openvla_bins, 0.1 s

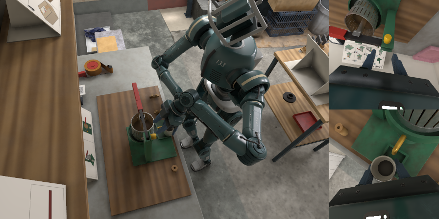R 22 116 1291, -32 84 43, -86 -45 24, 55. L -31 72 998, -60 56 58, 25 81 -53, 45. Base. Camera 2050, 5 -55 -83

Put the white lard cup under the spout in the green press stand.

122 129 127 128 128 128 104 128 128 128 128 128 128 105 128 128 128
